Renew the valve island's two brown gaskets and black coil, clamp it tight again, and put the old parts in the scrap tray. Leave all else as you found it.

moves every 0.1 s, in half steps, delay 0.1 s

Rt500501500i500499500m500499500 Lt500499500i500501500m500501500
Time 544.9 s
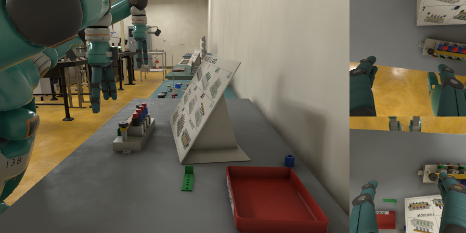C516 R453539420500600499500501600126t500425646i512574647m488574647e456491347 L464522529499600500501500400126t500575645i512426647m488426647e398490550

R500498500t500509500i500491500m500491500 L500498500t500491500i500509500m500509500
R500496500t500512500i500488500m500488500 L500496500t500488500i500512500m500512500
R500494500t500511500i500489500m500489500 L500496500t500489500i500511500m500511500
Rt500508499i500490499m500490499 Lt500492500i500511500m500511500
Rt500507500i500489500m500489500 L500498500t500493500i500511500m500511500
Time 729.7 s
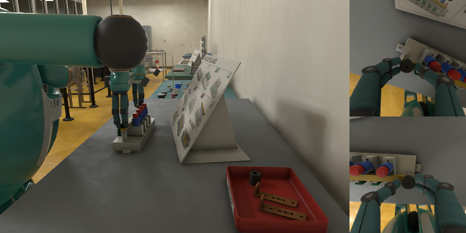C516 R459559444500600500501500400028t500477645i512522647m488522647e476502371 L464559503500600500527500404028t500523646i512478647m488477647e421498563

R500500500500502500500t500505500i500495500m500495500 L500500500501504498500t500494500i500505500m500506500
R500500500500506500500 L500500500501506498500
R500500500500508500500t500505500i500495500m500495500 L500500500500508500500i500505500m500506500
R500500500500516500500t500506498i500496499m500496499 L500500500500516500500t500494498i500505499m500506498
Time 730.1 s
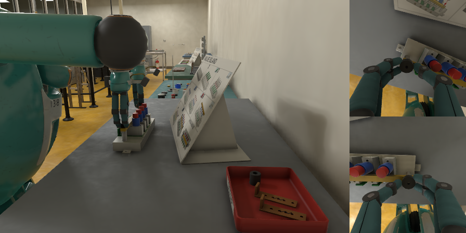C516 R459559444500600500499500400023t500479646i512520647m488520647e476502371 L464559503500600500525500403023t500520646i512480647m488480647e421498563

R500502500500552500500t500519492i500486495m500486495 L500500500500550500500t500481491i500515494m500515494
R501502498500588500500t500530484i500477490m500477490 L498500499500588500500t500469483i500524489m500524489
R501500498500606500500t500533481i500474488m500474487 L498500499500606500500t500467480i500526487m500526487
R501500498500610500500t500531484i500477490m500475489 L500500500501612498500t500467481i500527488m500527487
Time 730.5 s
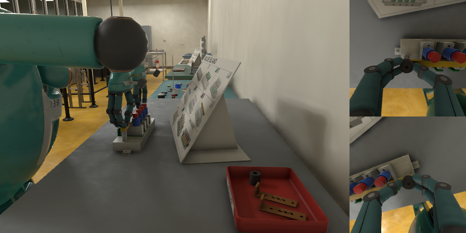C516 R459559443500600500454500411019t500482645i512517646m488518646e476503371 L464559503500600500478500402019t500518645i512482646m488482647e421498563

R500500500502610501500t500525488i500482492m500479491 L499498502501612498500i500526488
R500498500502612501500t500523489i500483493m500480492 L499498502500610500500t500468482m500528487e499492502
R500498500499610502500t500526487i500480492m500478491 L499498502500610500500
R500500500499610502500t500529484i500478490m500475489 L500498503500610500500
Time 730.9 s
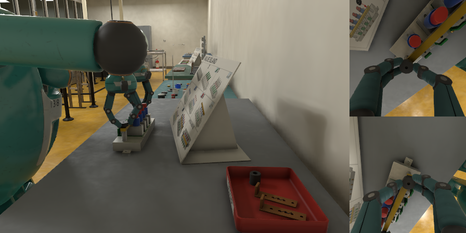C516 R460559443500600500403500475019t500482645i512517646m488518646e476504370 L464559503500600500413500451019t500518645i512483646m488481647e421498563

R500500500502610501500t500529486i500478491m500476490 L502498501500610500500
R500498500503612500500t500529485i500478490m500475489 L502498501500612500500
R500498500500612500500t500532483i500475489m500473488 L502498501500612500500
R500500500500610500500 L502498501501610498500e500494500
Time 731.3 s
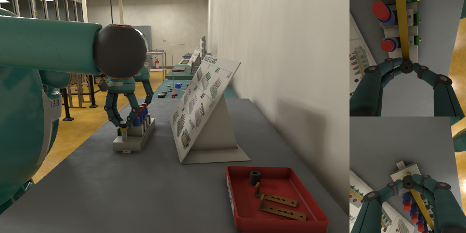C516 R459559443500600500416500554019t500482645i512517646m488518646e475506370 L463559503500600500405500531019t500518645i512483646m488481647e421498564

R500500500500610500500e500498500 L503498500501610498500
R500498500500612500500 L503498500500610500500
R500498500502612501500 L503498500500610500500
R502500501502610501500 L504498498500612500500
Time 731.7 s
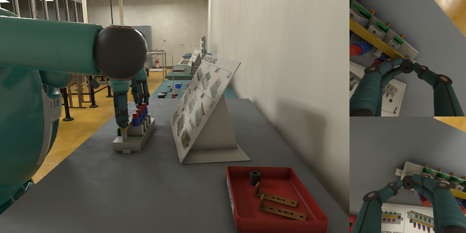C516 R459559443500600500473500596019t500482645i512517646m488518646e475506370 L464559504500600500449500586019t500518645i512483646m488481647e420498564

R502498501500610500500 L504498498500612500500
R502498501500612500500 L502498497500610500500e501494498
R502500501500610500500 L502498497501610498500
R500500500502610501500 L502498497501612498500
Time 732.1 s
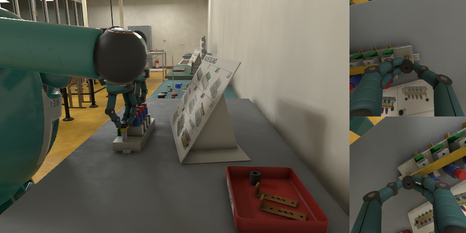C516 R458559443500600500561500579018t500482645i512516646m488518646e475508371 L464559504500600500539500592019t500518645i512483646m488481647e420498564

R500498500502612501500 L501498496500612500500
R501498498499612502500 L501498496500612500500
R501500498499612502500 L501498496500612500500
R501500498500612500500 L499498494501612498500e504494498
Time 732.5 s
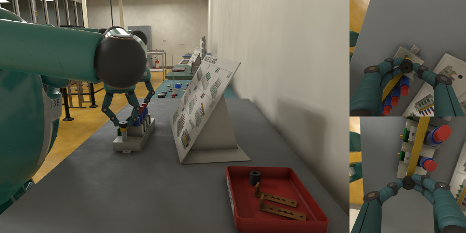C516 R459559444500600500600500509018t500482645i512516646m488519646e475510371 L465559503500600500594500533019t500518645i512482646m488481647e421498563

R501498498500612500500 L498498496501612498500
R501498498499604502500 L500498497501604498500
R500500497499566502500i500478490m500472487 L500498503501566498500i500529487m500523489
R498500496500526500500
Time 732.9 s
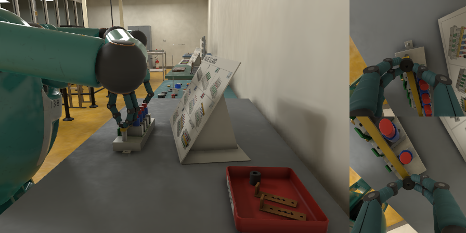C516 R459559444500600500578500438017t500482645i512514646m488519647e475512372 L464559502500600500591500459017t500517644i512480646m488485646e421498563

hold
hold
R500500500500500500500 L500500500500500500500
hold
hold
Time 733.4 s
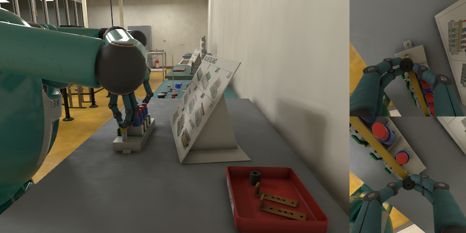C516 R459559444501600500575500434017t500482645i512514646m488519647e475513372 L464559502500600500589500455017t500517644i512480646m488485646e421498563

hold
Rt500527486i500482492m500474489 Lt500473486i500527489m500518492
Rt500512495i500492497m500489496 Lt500488495i500512496m500508497
Rt500499500i500501500m500501500 Lt500501500i500499500m500499500
Rt500498500i500502500m500502500 Lt500502500i500498500m500498500
Rt500497500i500503500m500502500 Lt500503500i500497500m500497500
Rt500497500i500504500m500503500 Lt500503500i500497500m500497500
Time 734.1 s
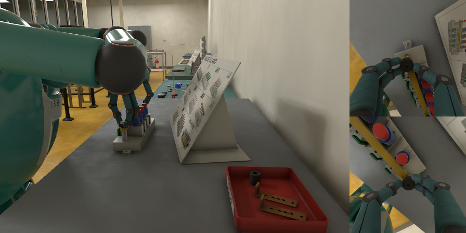C516 R459559444501600500575500434022t500480645i512516646m488522647e475513372 L464559502500600500589500455022t500519645i512477647m488483646e421498563

Rt500495500i500508500m500504500 Lt500506500i500496500m500492500
Ri500509500m500503500 Li500498500m500492500
Ri500506501m500501500 Lm500494500
Lt500502501i500501500
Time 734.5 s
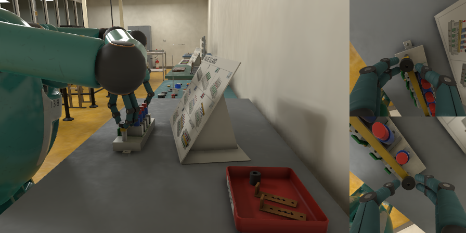C516 R459559444501600500575500434033t500475645i512524646m488525647e475513372 L464559502500600500589500455033t500525645i512474647m488476646e421498563

R500498500 L500498500
R498480499e503476500 L502480501
R498456496499500502500e507448498 L502456504
R497426485e506426487 L503426515m500501500
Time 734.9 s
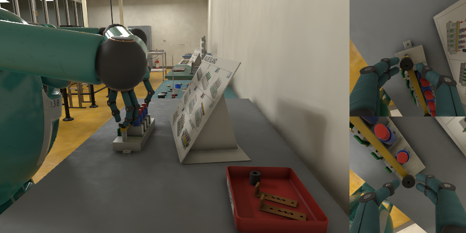C516 R459556444501600500575500434034t500474645i512526647m488525647e475511372 L464556503500600500589500455035t500526646i512475647m488474646e421497563

R497404472e501406473 L503404528
R496390463e491390463 L503392535
R496390463e484396462 L502392537
R495406471e482424471 L502408530
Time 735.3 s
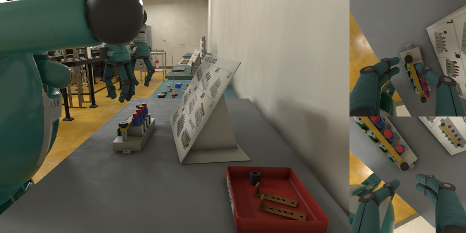C516 R458535437500600500575500433034t500474645i512526647m488525647e475491367 L465535509500600500589500455034t500526646i512475647m488475646e418487565

R496436479e486450479 L501438521
R500464487e490468487 L503464512
hold
hold
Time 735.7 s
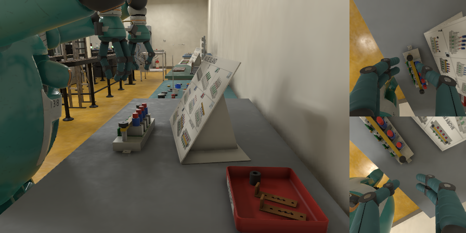C516 R458523433500600500575500433034t500474645i512526647m488525647e472478362 L465523513500600499589500455034t500526646i512475647m488475646e415481565

hold
hold
hold
hold
